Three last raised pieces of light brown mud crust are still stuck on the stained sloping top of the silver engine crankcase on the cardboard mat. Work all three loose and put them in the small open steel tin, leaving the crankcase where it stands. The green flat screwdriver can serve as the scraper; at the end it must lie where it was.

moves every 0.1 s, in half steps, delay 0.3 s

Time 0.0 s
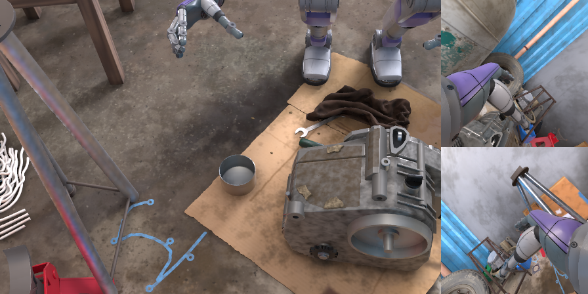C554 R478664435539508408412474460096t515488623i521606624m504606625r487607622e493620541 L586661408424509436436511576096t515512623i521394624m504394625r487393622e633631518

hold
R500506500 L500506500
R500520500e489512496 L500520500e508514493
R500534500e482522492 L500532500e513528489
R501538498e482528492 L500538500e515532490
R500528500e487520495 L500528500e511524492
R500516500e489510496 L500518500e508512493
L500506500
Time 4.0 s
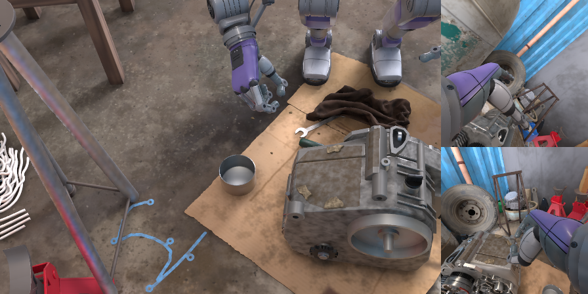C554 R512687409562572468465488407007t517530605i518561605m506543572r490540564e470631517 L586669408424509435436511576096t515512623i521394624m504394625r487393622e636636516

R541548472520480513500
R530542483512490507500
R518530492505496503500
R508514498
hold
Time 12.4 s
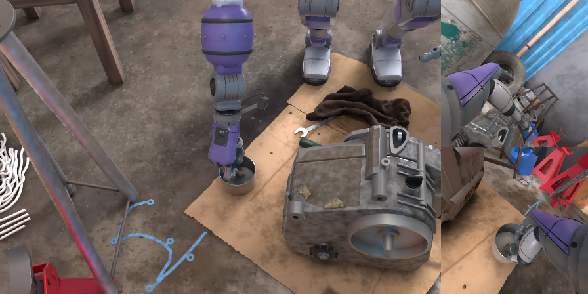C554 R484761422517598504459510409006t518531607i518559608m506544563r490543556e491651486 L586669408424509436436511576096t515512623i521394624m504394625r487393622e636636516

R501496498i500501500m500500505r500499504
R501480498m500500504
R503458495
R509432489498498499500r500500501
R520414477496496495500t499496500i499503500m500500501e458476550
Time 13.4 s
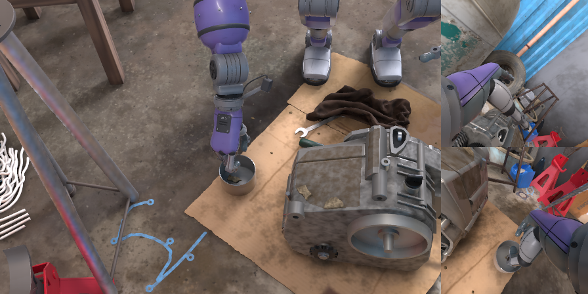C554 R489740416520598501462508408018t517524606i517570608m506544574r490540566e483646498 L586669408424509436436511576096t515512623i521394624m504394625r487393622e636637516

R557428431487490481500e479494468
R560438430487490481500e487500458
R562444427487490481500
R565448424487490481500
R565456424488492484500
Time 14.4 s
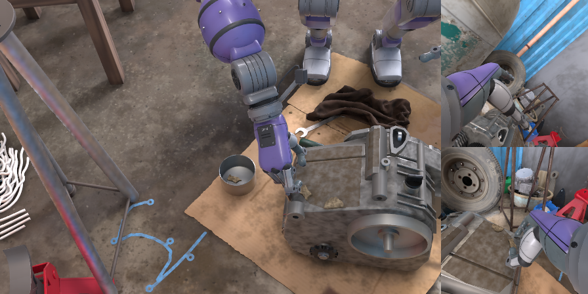C554 R519710383548587488478498402020t517523607i517572608m506544574r490540566e477645480 L586669408424509436436511576096t515512623i521394624m504394625r487393622e636637516

R524524481
R510516494
hold
R499502502
hold
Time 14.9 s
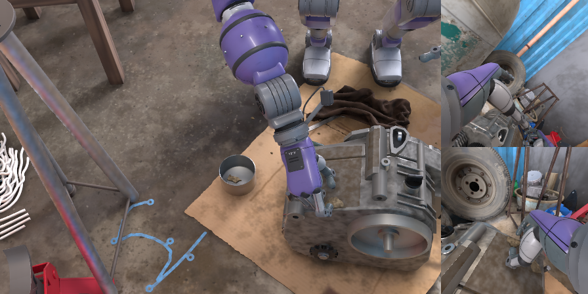C554 R533712371552584486481496402020t517523607i517572608m506544574r490540566e487648468 L586669408424509435436511576096t515512623i521394624m504394625r487393622e636637516

R500502500
R504506497
R506512497501500498500
R506514497
R504512497t500503500i500497500
Rt501505500i501495500
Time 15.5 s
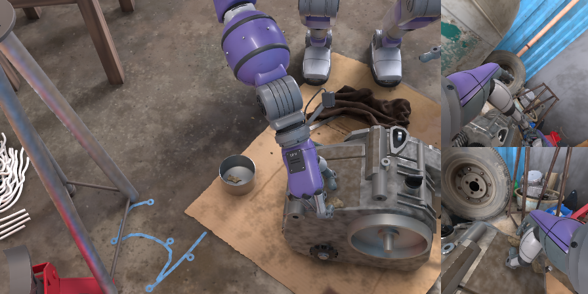C554 R533713371552584486480496402020t517523607i517572608m506544574r490540566e488649468 L586669408424509436436511576096t515512623i521394624m504394625r487393622e636637516

R502504501
Ri500495500
Ri500495500
R500502500i500499500
Rt500502501
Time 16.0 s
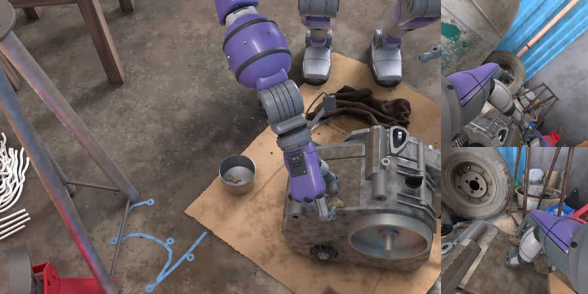C554 R534714370553584486481496402015t517526606i517568608m506544574r490540566e489648466 L586669408424509436436511576096t515512623i521394624m504394625r487393622e636637516

Rt500503500i500501499
Rt500504500
hold
Rt500503500
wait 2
Rt499501500
Rt499501500
Rt499498500
Rt500500499i501497499m500500498r500500499
R500504500t500502498i501495498m500500497r500500497
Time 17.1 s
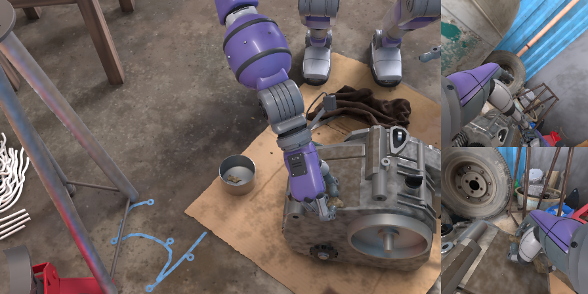C554 R534714370553584486480496402007t518533606i517567607m506544574r490540566e489649466 L586669408424509436436511576096t515512623i521394624m504394625r487393622e636637516

Rt501504498i501494498m500500497
R502502501t500504499m500500497r500500497
Rm500500497r500500497
R502504501m500500497
Rm500500497r500500497
Rm500500497r500501497
hold
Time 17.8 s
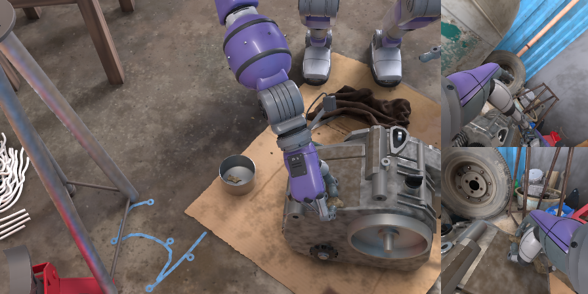C554 R534715370553584486480496402007t518532605i518566607m506544569r490540561e489649466 L586669408424509436436511576096t515512623i521394624m504394625r487393622e636637516

R503504504m500500497r500501497
R503504506503498499500
R504504509505498498500
R505504512505498498500m500501498r500501499
R506504515
R506506515r500501499
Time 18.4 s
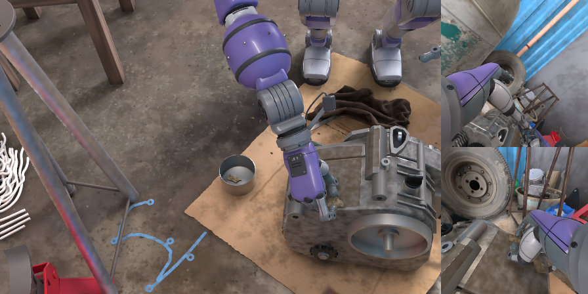C554 R534715370553584487481497402007t518533605i518567607m507544564r490542557e489648466 L586669408424509436436511576096t515512623i521394624m504394625r487393622e636637516

R504504509502500501500
R502504508
hold
hold
hold
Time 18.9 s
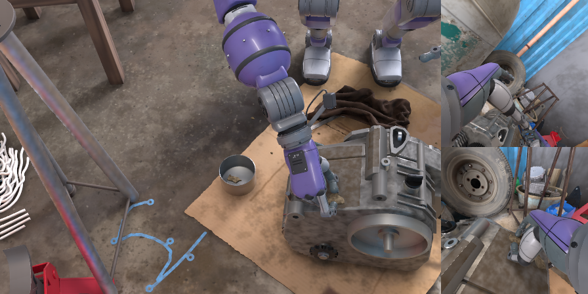C554 R534714372553584489482499402007t518533605i518566607m507545563r490543555e488648467 L586669408424509436436511576096t515512623i521394624m504394625r487393622e636637516

R501494503
R498482503
R490466506
R480462516t500502499i500498500r500500501
R465474533502502501500t500501499m500500502r500500502
R451490551504502505500m500499503r500499503
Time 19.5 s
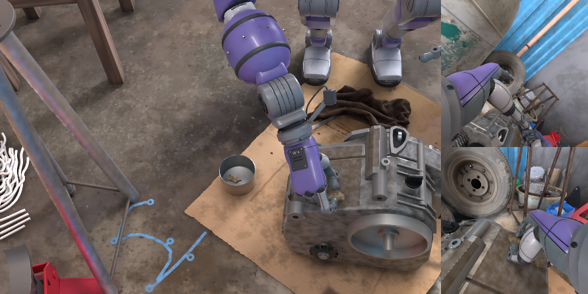C554 R534712373553584489482499402008t518532606i518565607m507545563r490543555e488649468 L586669408424509436436511576096t515512623i521394624m504394625r487393622e636637516

R441510563507504508500t500502499
R434522569507506513500
R430534571508508514500i500498499
R433540570510508515500
R434548569511510518500t500501499i500499499
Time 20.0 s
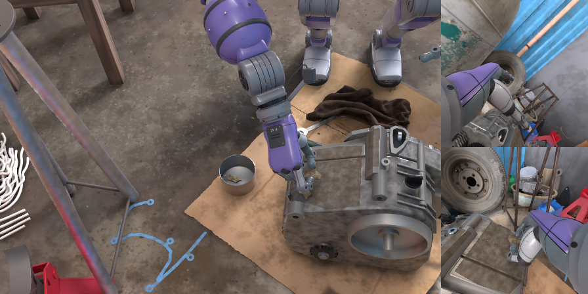C554 R522709385549587491479501402007t517532606i518565608m507544565r490542558e479646479 L586669408424509436436511576096t515512623i521394624m504394625r487393622e636637516

R436550565511510518500t500502499m500500501
R436558565513510519500
R440562563513510519500r500500501
R443566560511508518500i500498500
R445570557509508517500t501503499i501497499
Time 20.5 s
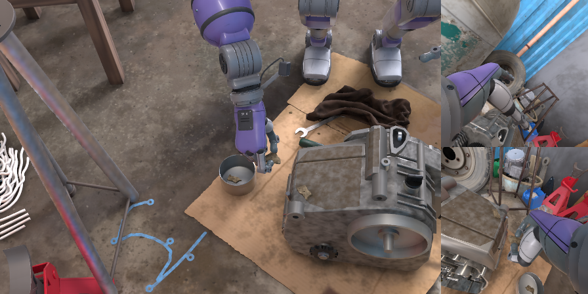C554 R504721402535593495471506405007t517532605i517565607m506544566r490542558e476644493 L586669408424509436436511576096t515512623i521394624m504394625r487393622e636637516

R450580552509508517500t500502499
R456584546508508514500t500503499m500500499r500500499
R465588538508506511500i500496499
R473586528505504507500t500504499m500501498r500501498
R487568515t501505498i500495498m500501498r500501498
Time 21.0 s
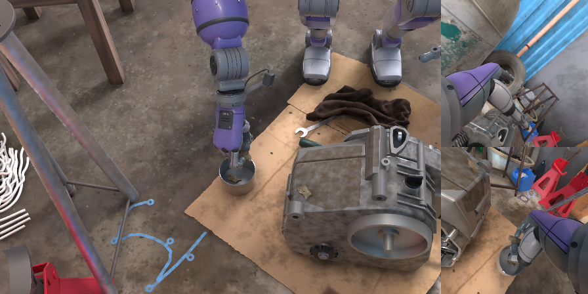C554 R490739417521598502462510408007t518532605i518565607m506544566r490542559e480645499 L586669408424509436436511576096t515512623i521394624m504394625r487393622e636637516

R493550508t501506498m500501498
R499526502
R500510500t501504498i501496498m500500499r500500499
Rt500502499i500498499m500499500r499500500
Rm500499502r500499501
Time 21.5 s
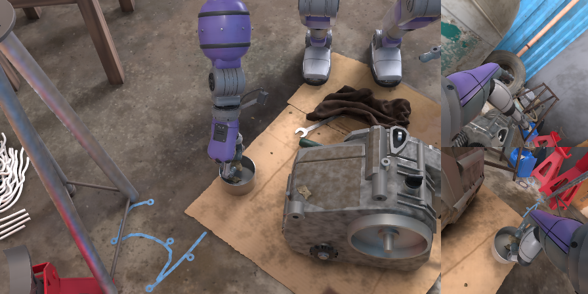C554 R484757422517598504460511409008t518532606i517565608m506545564r490543557e488650491 L586669408424509436436511576096t515512623i521394624m504394625r487393622e636637516

Rr500499502
R499506502499500502500m500500502
R501512503
R501512503
R501510503m500500501r500500501
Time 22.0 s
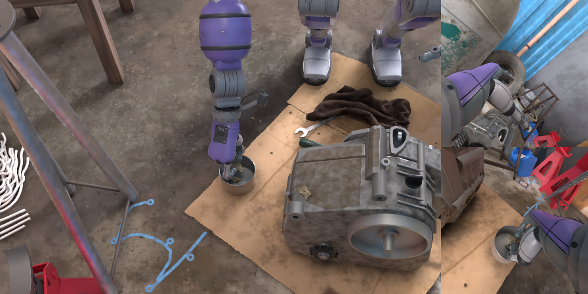C554 R484758422517598504460510409007t518532606i517565608m506544565r490542558e489650489 L586669408424509436436511576096t515512623i521394624m504394625r487393622e636637516

R500508500t500501500i500499500m500499500
Rt500499500i500501500m500500499r500500499
R500502500t500498500i500502500m500500499r500500499
Rt500497500i500503500
Rt499492501i499506500m500500504r500499503
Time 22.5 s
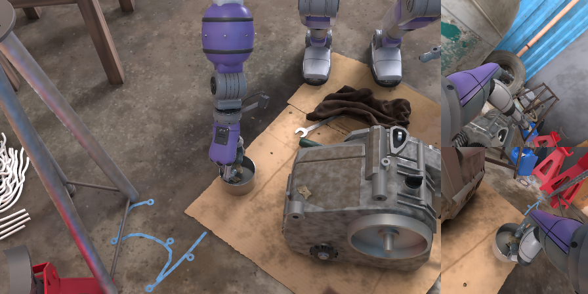C554 R484761423516599503460510409007t518532606i517565608m507544566r490542559e491651487 L586669408424509436436511576096t515512623i521394624m504394625r487393622e636637516

Rt499492501i499504500m500500506r500499505
Rt499494500m500500506r500499506
Rm500500505r500499505
R500500500500502500500
Rr500500502
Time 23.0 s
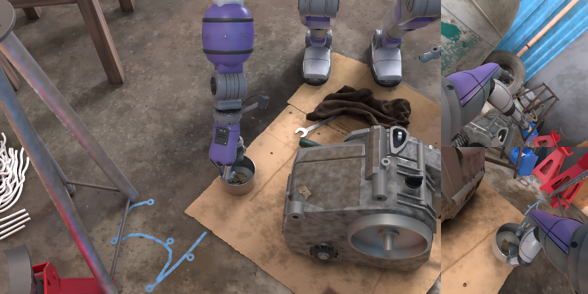C554 R484761423516599503460510409018t517524607i517571608m507544570r490541562e491651487 L586669408424509436436511576096t515512623i521394624m504394625r487393622e636637516

Rm500500501
hold
hold
R501480498
R502458497
R506430490499506497500e470482557
